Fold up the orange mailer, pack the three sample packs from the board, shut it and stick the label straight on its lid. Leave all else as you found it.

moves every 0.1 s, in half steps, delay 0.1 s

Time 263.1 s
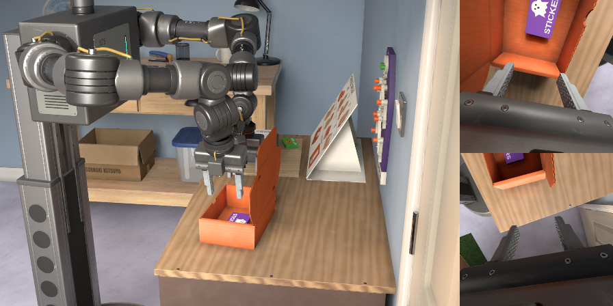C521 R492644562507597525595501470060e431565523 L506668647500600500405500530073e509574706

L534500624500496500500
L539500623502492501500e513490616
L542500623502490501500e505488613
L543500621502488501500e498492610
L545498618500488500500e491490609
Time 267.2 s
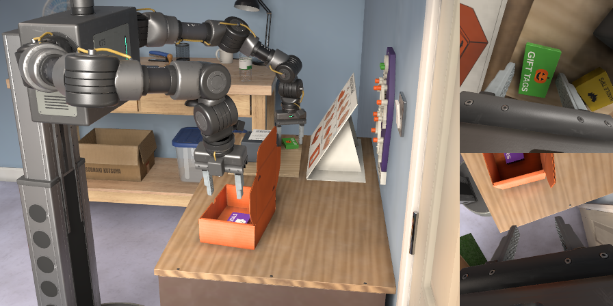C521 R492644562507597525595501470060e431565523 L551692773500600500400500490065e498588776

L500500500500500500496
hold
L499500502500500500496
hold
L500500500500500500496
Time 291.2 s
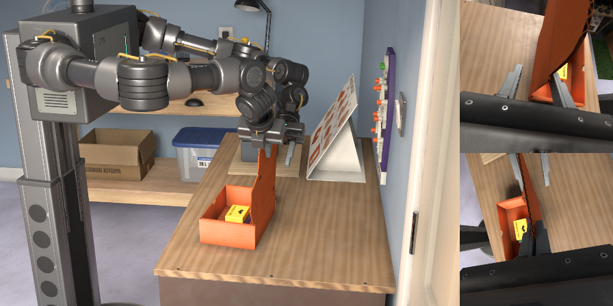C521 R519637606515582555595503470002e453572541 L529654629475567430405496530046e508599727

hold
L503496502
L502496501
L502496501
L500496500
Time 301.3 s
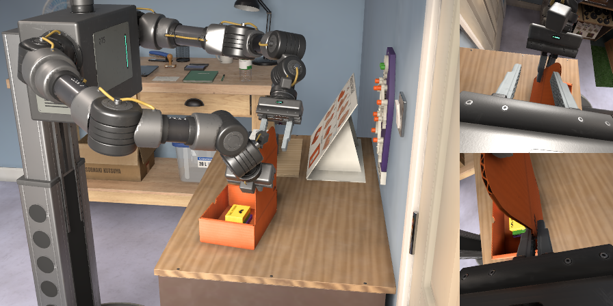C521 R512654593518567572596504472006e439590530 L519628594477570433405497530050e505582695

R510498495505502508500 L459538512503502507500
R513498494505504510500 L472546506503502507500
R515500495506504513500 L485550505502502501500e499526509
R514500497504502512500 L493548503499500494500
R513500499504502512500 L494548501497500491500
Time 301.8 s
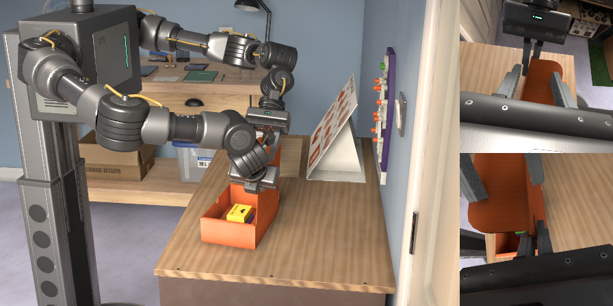C521 R515654592514567573595512471006e444589533 L513637596476570433405496530050e506590699

R507500497 L497540501498500492500
L497524501
hold
L499506502501502498500
R501500498501500503500
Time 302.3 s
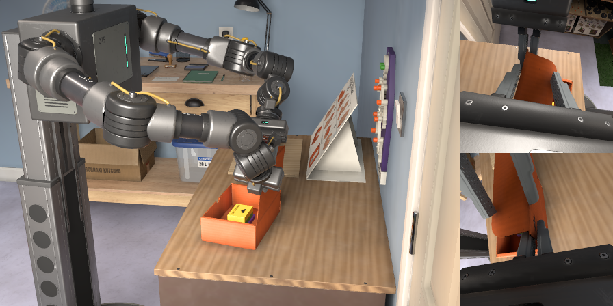C521 R515654592512566574595515471006e445588535 L513642596478570432405500530051e505593700

L500506500
hold
R500500500502502501534
L501506498500502500500
L504506498500504500500
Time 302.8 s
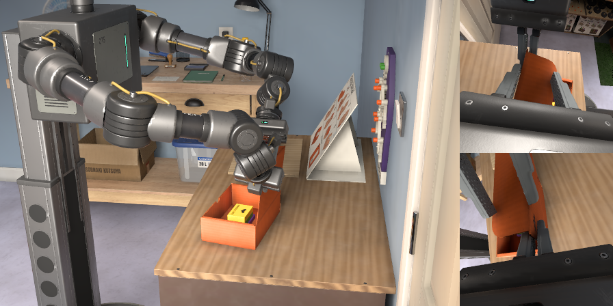C521 R515654592512566574594516471017e445588535 L513642596478570432405500531051e505593700

R500510507499506502500 L507504497500506500500
R496520509500512500500 L508502498503506499500
R483520486500510500500
R474514452 L501502498501502498500
R471520427499502497500
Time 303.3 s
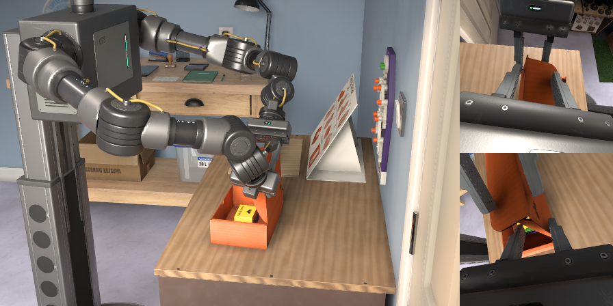C521 R513657589516566573593516466040e440591531 L514642596475571434406500535050e505591697

R483534423500500496500
R515558440504500486500
R543576463508500477500
R549580479506502476500
R543564485507502478500
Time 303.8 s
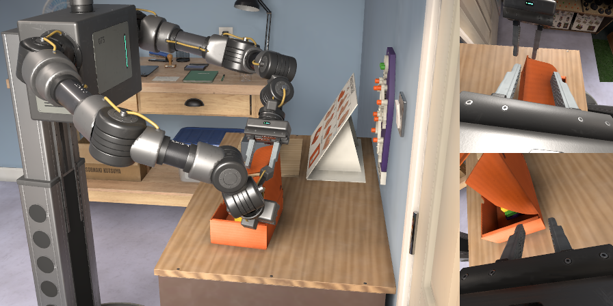C521 R517671575524560576594505466040e441599534 L514642595475571434406500535051e505591697

R525538490
R509516497502502494500
hold
hold
hold
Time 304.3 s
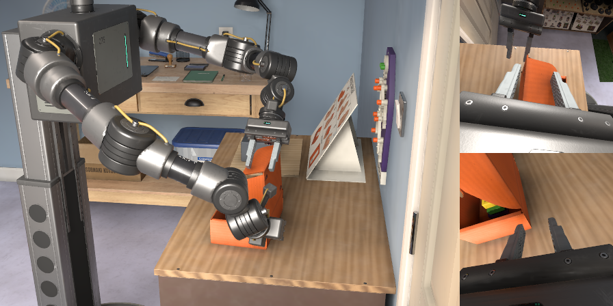C521 R520676574529557577594500465040e443603537 L514642595475571434406500535051e505591697

hold
R502500501
R503500502
hold
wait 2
R526510507500490500500e549498549
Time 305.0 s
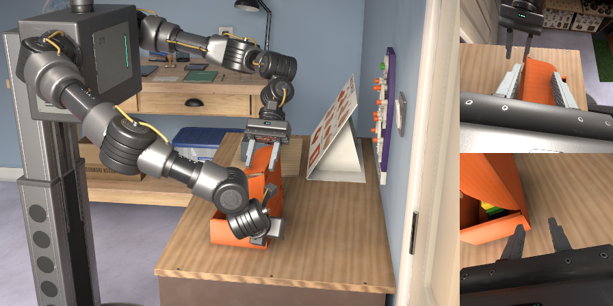C521 R520676575529557577594500465040e443603538 L514642595475571434406500535051e505591697

R550518515500484500500e591506602
R558528543498484499500e589524624
R547540567497490501500e560544617
R534542584e536544592
R523532582500498500500e521530564 L496504500500498500500
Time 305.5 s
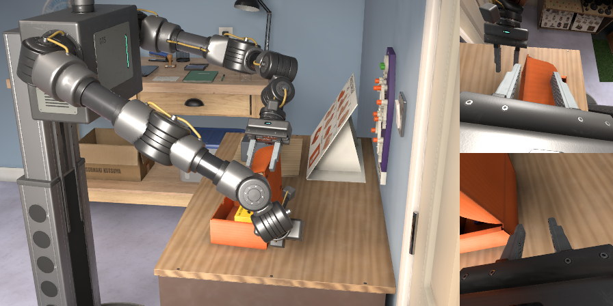C521 R531684586520558579597500475040e459610563 L514642596475571434406500535050e505591697

R510520566 L486516507500490500500
R497512546 L475532517500482500500
R494502524 L464542522501484498500
L456542519
L455544514499496497500
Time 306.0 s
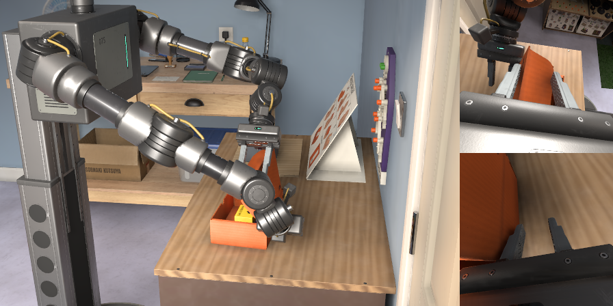C521 R531686597521557579597500475040e459610564 L507648599482571432403500526051e505601706

R499502497 L456548512499498494500
L462550511499500490497
L466550509497500486508
L471550508496500483500
L474552507496500483500
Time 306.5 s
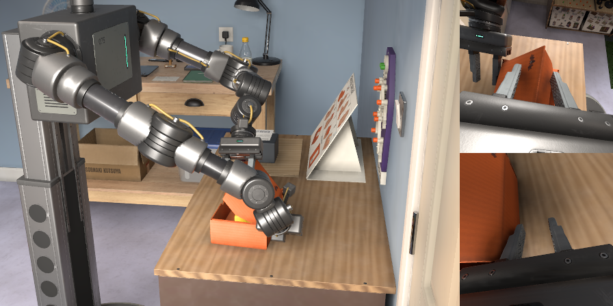C521 R531686597521557579597500475040e459610564 L498659601489570429404510525051e502612712

L481550507496500483500
L484548506498500484500
L484544506e488524511
L485540505502500501500e490518505
L488534504505498515500e493510496
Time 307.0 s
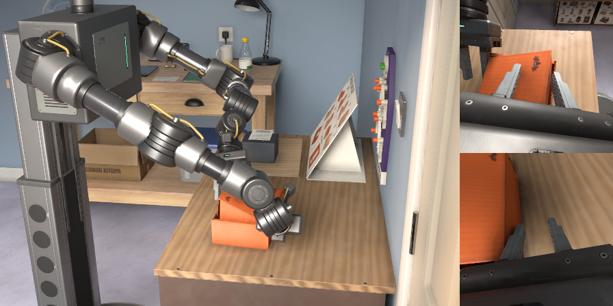C521 R531686596521557579597500475040e459610564 L493668602496569428405520525051e499619715

L488526504509498527500
L488524504509500527500
L486524503505502522500
L488526504503500514500
L492520502502500508500
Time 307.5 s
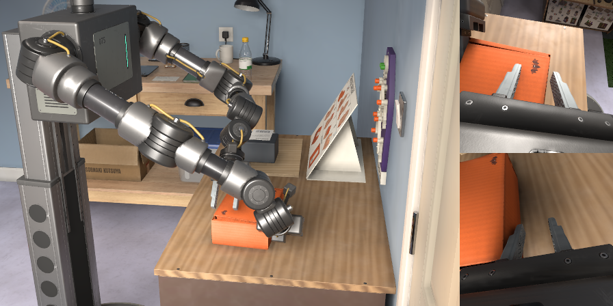C521 R531686596521557579597500475040e459610564 L490675603483570431403502525050e497621713

L494514501502500504500
hold
hold
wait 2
R498500499
hold
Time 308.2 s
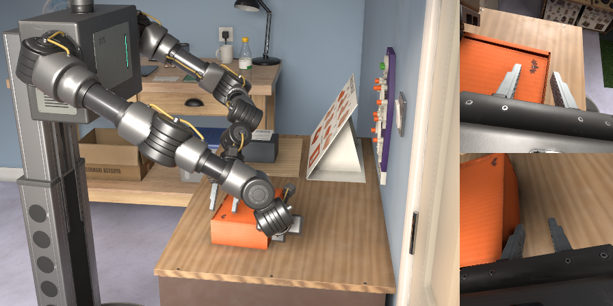C521 R531686597521557579597500475040e459610564 L490676603482571431403500525050e497622713

hold
hold
R503476488 L499474502500500500535
R506452476 L502446511501504498500
R494426465497500501500 L512436544501512491500
R469424470492500502500 L519452581503522485500
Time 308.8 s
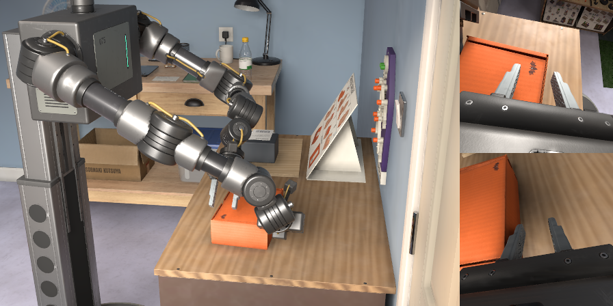C521 R532680593521558579597500475040e458604557 L490669605482571432404501527066e500617715

R438438486483500504500 L525468609503528481500
R412462507472500506500 L526478617504532479500
R400478518467498507500 L529486621504534479500e519452591
R400482521467498507500e439480439 L528488623505534477500
R412488522472500506500e456482457 L529488624505534477500
